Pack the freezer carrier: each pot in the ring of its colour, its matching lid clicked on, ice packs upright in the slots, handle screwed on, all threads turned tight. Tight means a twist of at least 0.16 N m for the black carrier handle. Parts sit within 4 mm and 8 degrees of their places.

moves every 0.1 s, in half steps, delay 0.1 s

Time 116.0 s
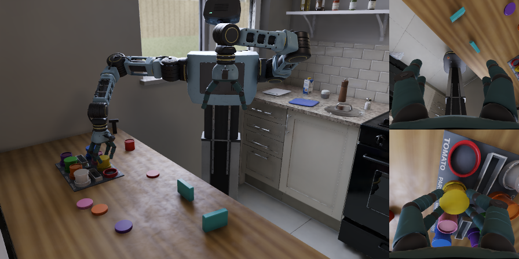C521 R398645552498600500438499422038t520474629i519528631m481529631r481472630e409552618 L525566488500600500401500512112t519566631i519434631m481434631r481566631e592523523

R505454503t499485501i500514500m500514500r500486500
R506436501t499483501i500515500m500514500r500484500
R504434503t499489501i500510500m500509500r500490501
R502454502i500503500m500502500
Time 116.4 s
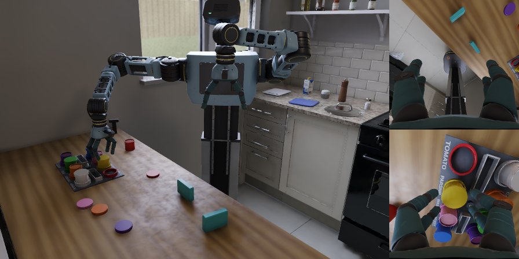C521 R399638552498600500438499422062t519461630i519539631m481540631r481461630e410552622 L525565488500600500401500512112t519566631i519434631m481434631r481566631e592523523

hold
hold
hold
hold
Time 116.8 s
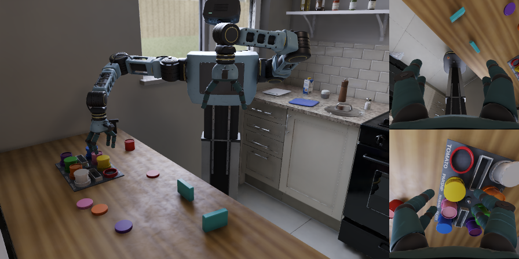C521 R399633552498600500438499422069t519457631i519543631m481542631r481457631e411551624 L525565488500600500401500512112t519566631i519434631m481434631r481566631e592523523

hold
B500500507
B500500520
B500500535
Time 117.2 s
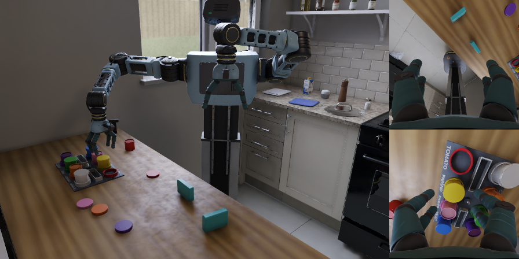C521 R399633550498600500439499421069t519457631i519542631m481542631r481457631e411551623 L527565488500600500401500511112t519566631i519434631m481434631r481566631e593523523

B499500548
B499499558
B499499566
B500500571
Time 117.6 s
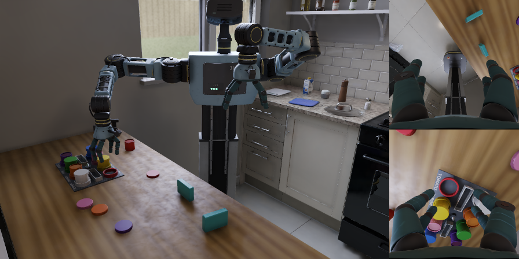C521 R410633530498600500452499412069t519457631i519542631m481542631r481457631e410551606 L545565488500600500400500495112t519566631i519434631m481434631r481566631e604523532

B500500572
B499499571
B499499566
B499500559
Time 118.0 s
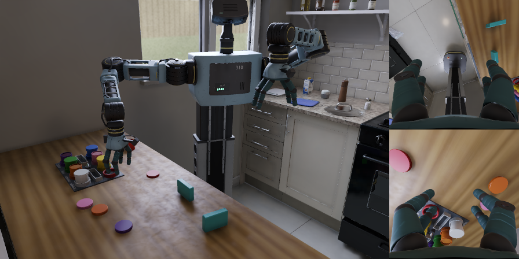C521 R430633505498600500472499404069t519457631i519542631m481542631r481457631e413551579 L571566493500600500403500474112t519566631i519434631m481434631r481566631e619523549

B500500548
B500500536
B500500523
hold
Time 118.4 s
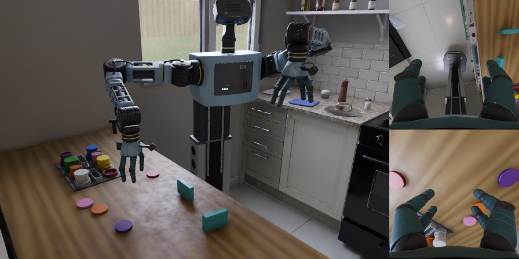C521 R445632492498600499485499401069t519457631i519542631m481542631r481457631e419551561 L586565500500600500408500461112t519566631i519434631m481434631r481566631e627523562

hold
R498498502 B500500500
R485496493
R469494480
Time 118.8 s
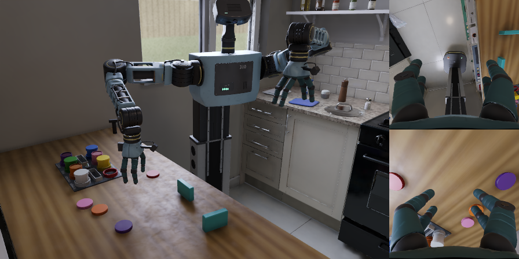C521 R445633491499600499486499401069t519457631i519542631m481542631r481457631e420551559 L587565500500600500408500460112t519566631i519434631m481434631r481566631e627523564

R448498465
R430506453
R417516447500500500500
R415524446
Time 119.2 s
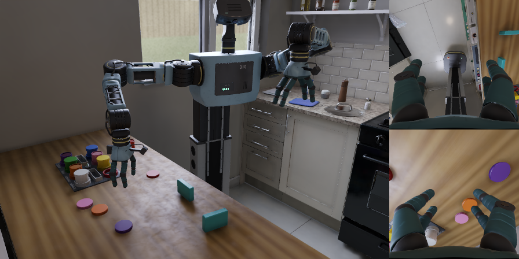C521 R435633484499600500486499401069t519457631i519542631m481542631r481457631e420552556 L587565500500600500408500460112t519566631i519434631m481434631r481566631e628523564

R418536449500500500500
R425548455
R444558464
R462562478
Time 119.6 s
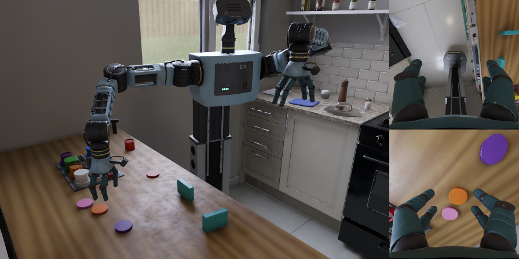C521 R421640474500600501486501401069t519458631i519542631m481542631r481457631e423554546 L587565500500600500408500460112t519566631i519434631m481434631r481566631e628523564

R482552490498498502500
R492536498
R500518502
hold
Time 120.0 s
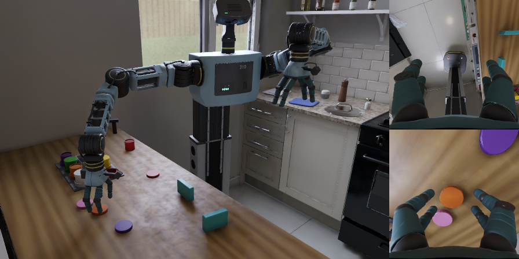C521 R417649472500600500487500401069t519458631i519542631m481542631r481457631e426557540 L587565500500600500408500460112t519566631i519434631m481434631r481566631e628523564

hold
hold
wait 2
R494504509
R489508514
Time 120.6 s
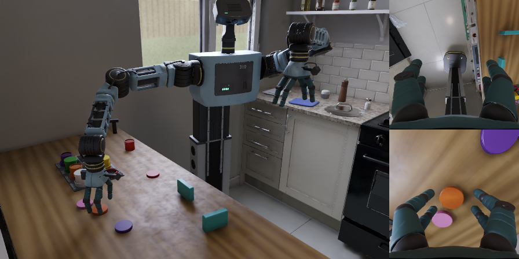C521 R417650472500600500487500401069t519458631i519542631m481542631r481457631e426557539 L587565500500600500408500460112t519566631i519434631m481434631r481566631e628523564

R491508515
hold
hold
hold
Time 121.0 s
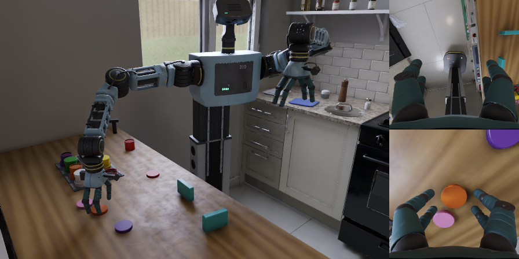C521 R416651474500600500487500401069t519458631i519542631m481542631r481457631e426557540 L587565500500600500408500460112t519566631i519434631m481434631r481566631e628523564

R500512500t500506500i500495500m500495500r500505500
R500526500
R500530500t500506500i500495500m500495500r500505500
R502522502502500500500t500505500i500495500m500495500r500505500
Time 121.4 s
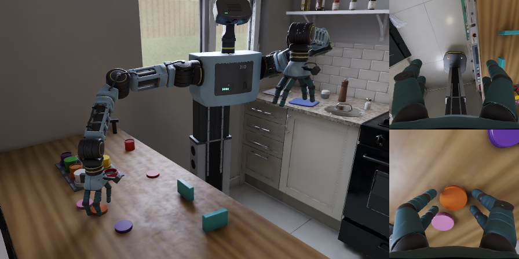C521 R416654473500600500487500401061t519462631i519539631m481539631r481461631e427558538 L587565500500600500408500460112t519566631i519434631m481434631r481566631e628523564

R502512502t500505500i500495500m500495500r500505500
Rt500505500i500495500m500495500r500505500
Rt500505500i500495500m500495500r500505500
Rt500505500i500495500m500495500r500505500
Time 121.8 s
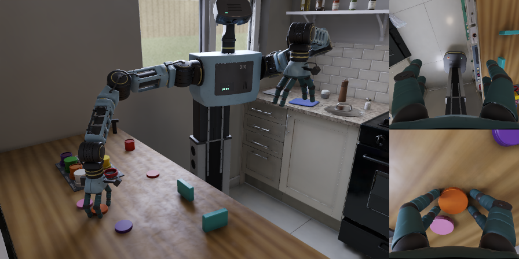C521 R416656473500600500487500401052t519468631i519535631m481535631r481465631e428559536 L587565500500600500408500460112t519566631i519434631m481434631r481566631e628523564

Rt500504500i500495500m500495500r500505500
Rt500505500i500495500m500495500r500505500
Rm500495500r500505500
R499500504t500504500i500500501m500499500r500501500
